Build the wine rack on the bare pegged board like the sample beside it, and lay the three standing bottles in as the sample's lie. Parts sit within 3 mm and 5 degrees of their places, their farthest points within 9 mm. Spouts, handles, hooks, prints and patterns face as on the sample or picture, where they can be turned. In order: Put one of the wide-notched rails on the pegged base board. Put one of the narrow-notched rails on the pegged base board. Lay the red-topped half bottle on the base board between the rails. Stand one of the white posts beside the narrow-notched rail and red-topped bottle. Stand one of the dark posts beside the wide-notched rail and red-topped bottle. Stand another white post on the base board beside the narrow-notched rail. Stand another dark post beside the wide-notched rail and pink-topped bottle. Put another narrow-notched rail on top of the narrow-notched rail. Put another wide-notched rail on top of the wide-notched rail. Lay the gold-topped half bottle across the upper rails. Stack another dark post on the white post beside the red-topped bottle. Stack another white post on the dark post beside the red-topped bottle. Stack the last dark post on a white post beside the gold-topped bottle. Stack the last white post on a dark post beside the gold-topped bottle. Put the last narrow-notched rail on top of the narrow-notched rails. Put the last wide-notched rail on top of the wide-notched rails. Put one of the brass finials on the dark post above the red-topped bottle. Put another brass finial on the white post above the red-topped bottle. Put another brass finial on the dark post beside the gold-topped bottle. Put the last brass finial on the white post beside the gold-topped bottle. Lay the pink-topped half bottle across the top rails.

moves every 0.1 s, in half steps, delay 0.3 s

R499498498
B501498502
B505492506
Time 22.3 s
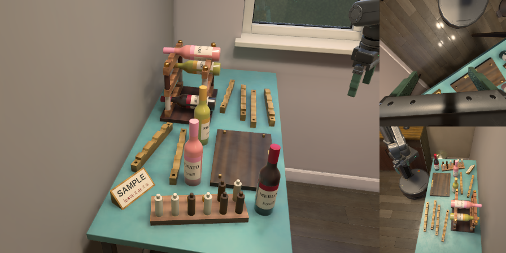C534 R631617480500600500432500426110e644515399

R502500499 B510484513
B515477519
B519470526
B523463531
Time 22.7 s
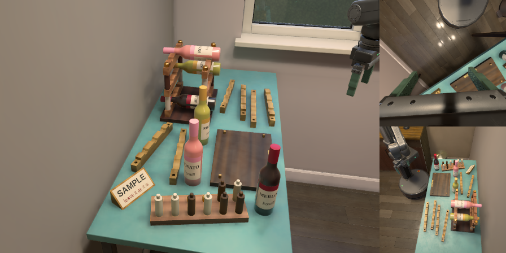C534 R630617482500600500433500425110e644515401

B527457536
B531452540
B534449544
B536446547
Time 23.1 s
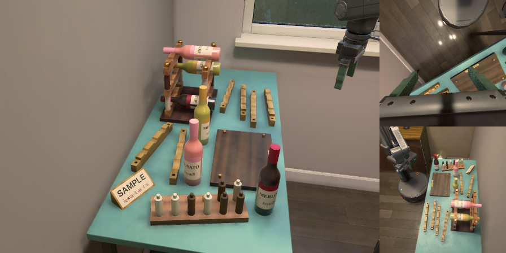C534 R623617495500600500440500420110e644515413

B538443549
B539441550
B539441550
B538443549
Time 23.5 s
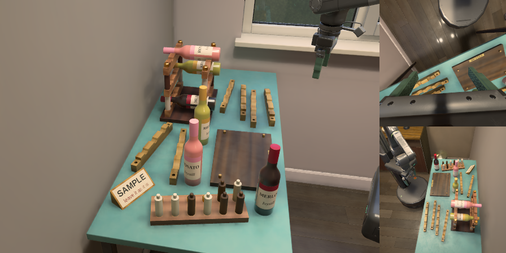C534 R609617515500600500451500413110e640515436

B537445547
B535447545
B533450543
B529455539
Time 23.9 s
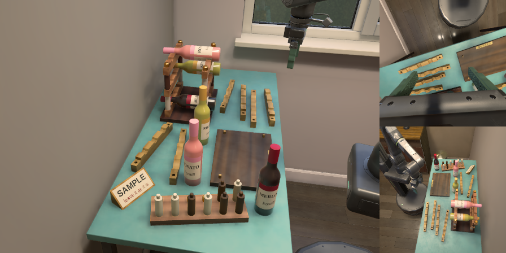C534 R591617535500600500464500407110e633515461

R500498496 B526461533
B521467528
B517473523
B512480517
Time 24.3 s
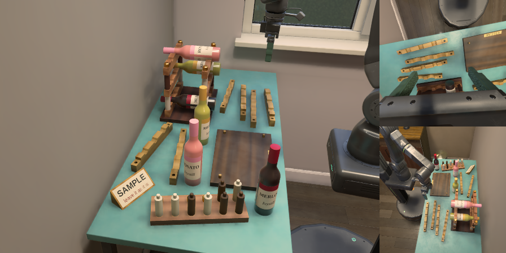C534 R573617549500600500476500403110e624515482

B507488510
hold
hold
hold
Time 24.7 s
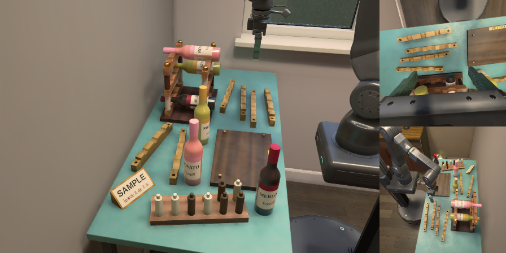C534 R563617555500600500482500402110e618515492

hold
R499498498
R497484490500508500500
R494474478499516498460
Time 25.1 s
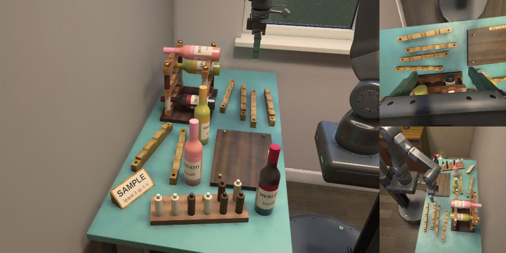C534 R563617555500600500483500402110e617515493

R484488454496522497460
R472512429496528497460
R464528413496530497500
R459532407496532497500
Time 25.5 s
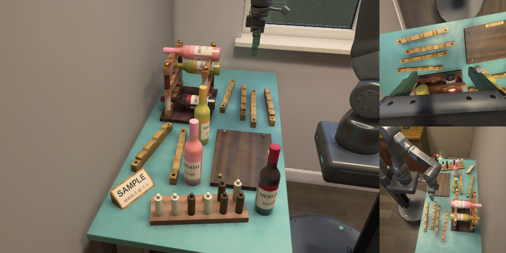C534 R562614552501600499475500403110e618514492

R454534406495534498460
R454534409495534498464
R449534414495534498500
R442534417495534498500
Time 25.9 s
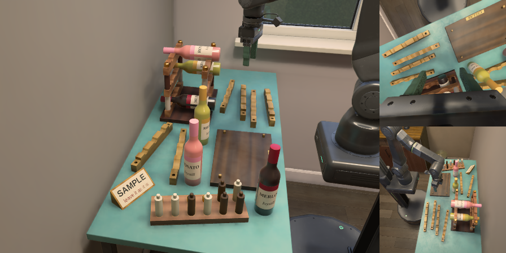C534 R554620533503600496453498412070e616514488

R435536421497534499500
R432536424497534499500
R428536430495534498500
R424536435495534498500
